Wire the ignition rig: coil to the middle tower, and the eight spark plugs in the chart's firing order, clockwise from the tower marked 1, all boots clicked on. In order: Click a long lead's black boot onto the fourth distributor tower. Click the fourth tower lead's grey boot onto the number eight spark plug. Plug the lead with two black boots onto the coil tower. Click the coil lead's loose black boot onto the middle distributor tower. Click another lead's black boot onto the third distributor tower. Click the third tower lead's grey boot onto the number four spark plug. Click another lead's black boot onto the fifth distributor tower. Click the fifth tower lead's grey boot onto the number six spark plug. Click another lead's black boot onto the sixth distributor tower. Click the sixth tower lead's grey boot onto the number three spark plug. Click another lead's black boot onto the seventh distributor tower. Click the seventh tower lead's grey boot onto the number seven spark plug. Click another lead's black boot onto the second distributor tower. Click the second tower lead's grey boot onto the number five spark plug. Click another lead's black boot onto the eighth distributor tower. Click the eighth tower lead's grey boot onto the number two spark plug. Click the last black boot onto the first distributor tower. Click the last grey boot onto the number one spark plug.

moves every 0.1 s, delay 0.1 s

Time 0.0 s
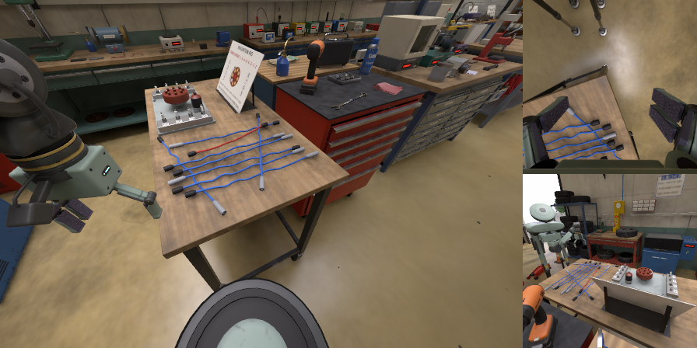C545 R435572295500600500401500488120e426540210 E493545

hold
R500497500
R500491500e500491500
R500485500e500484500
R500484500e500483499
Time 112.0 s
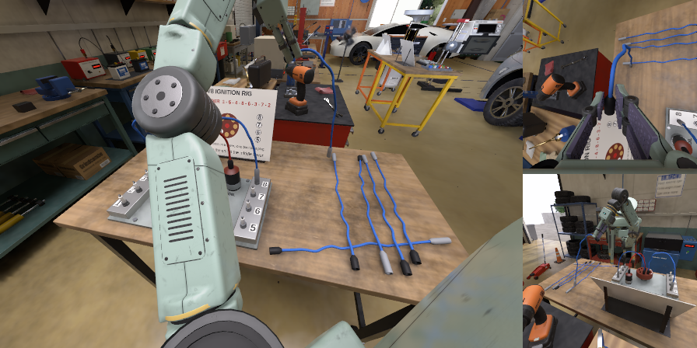C541 R522515403550579535492545411018e471525315 E471541

B488538500
B487540499
B487541499
B487540500
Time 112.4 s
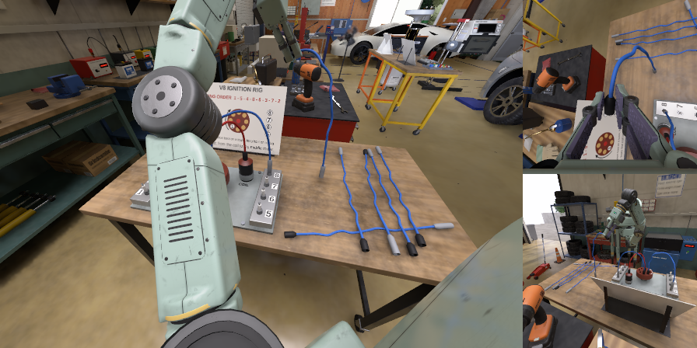C541 R522515403550579535492545411018e471525315 E471541

B487540500
B487539500
B488539500
B489536500
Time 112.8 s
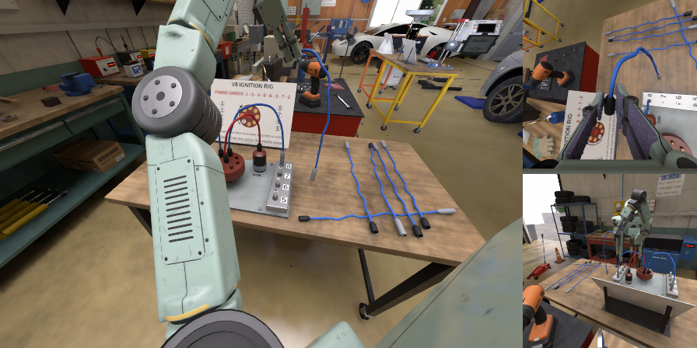C541 R522515403550579535491545411018e471525315 E471541

B489533500
B490528500
B492524500
B494519500
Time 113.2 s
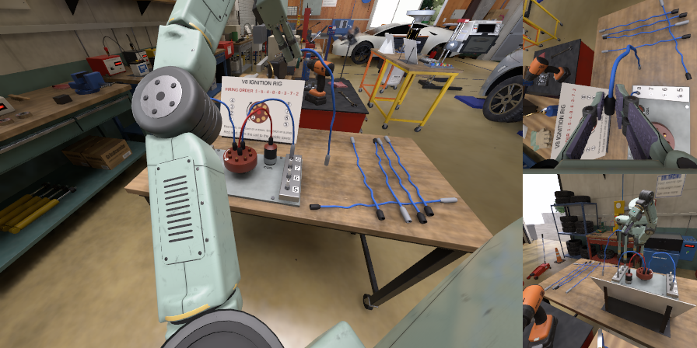C541 R522514403550579535492545411018e471525316 E471541

B496515500
B497509500
hold
hold
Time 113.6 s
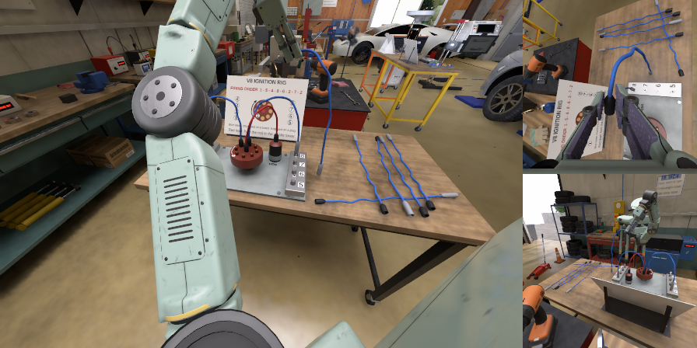C541 R522514403550579535492545411018e471525316 E471541

hold
hold
hold
hold
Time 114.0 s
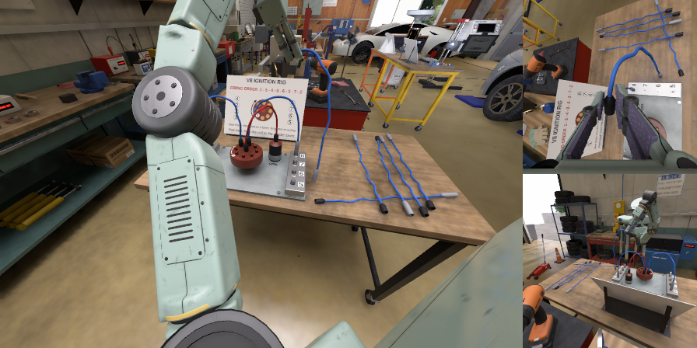C541 R522515403550579535491545411018e471525315 E471541

hold
hold
hold
hold
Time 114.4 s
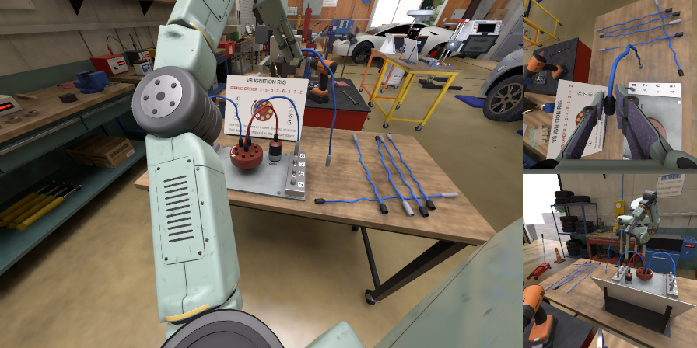C541 R522515403550579535492545411018e471525315 E471541

hold
hold
hold
hold
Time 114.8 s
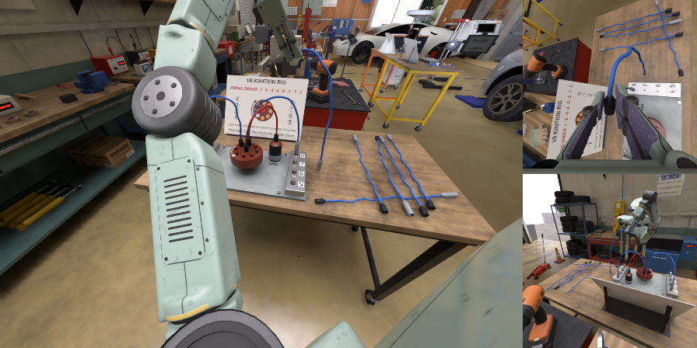C541 R522515403550579535492545411018e471525315 E471541

hold
hold
hold
hold
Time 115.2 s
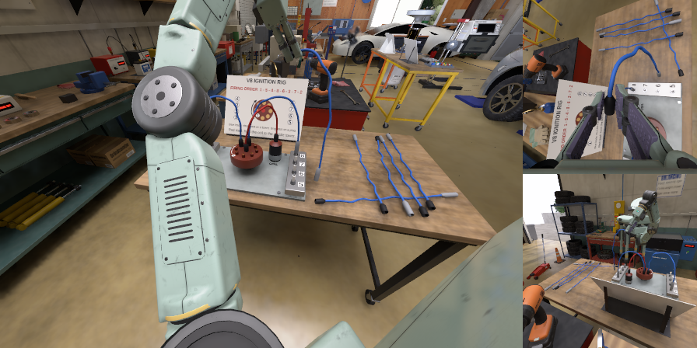C541 R522515403550579535492545411018e471525315 E471541

hold
hold
hold
hold
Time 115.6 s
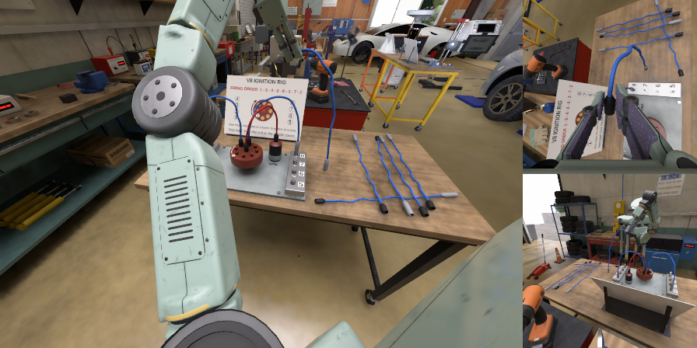C541 R522515403550579535492545411018e471525315 E471541

hold
hold
hold
hold
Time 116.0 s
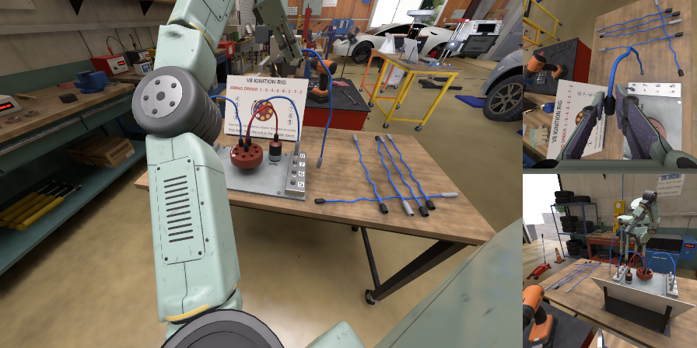C541 R522515403550579535492545411018e471525315 E471541

hold
hold
hold
hold
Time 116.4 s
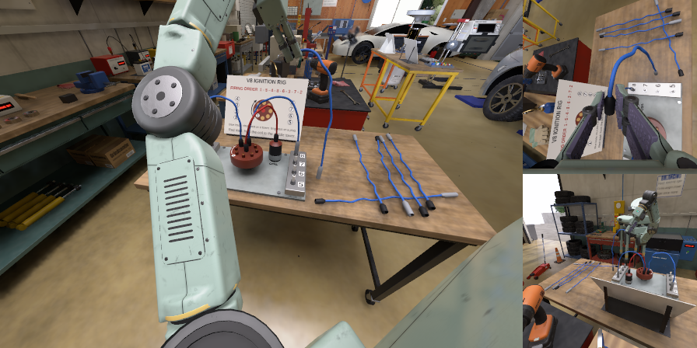C541 R522515403550579535492545411018e471525315 E471541

hold
hold
hold
hold
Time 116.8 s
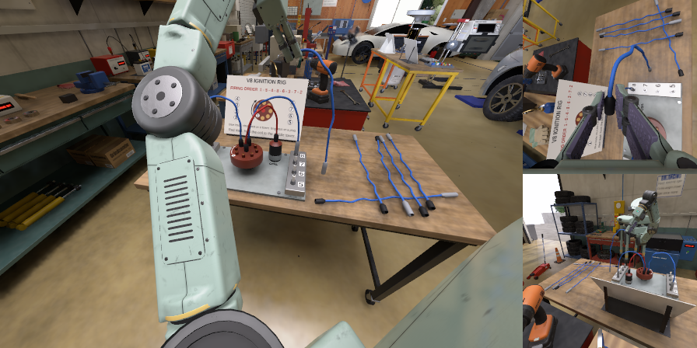C541 R522515403550579535492545411018e471525315 E471541

hold
hold
hold
hold
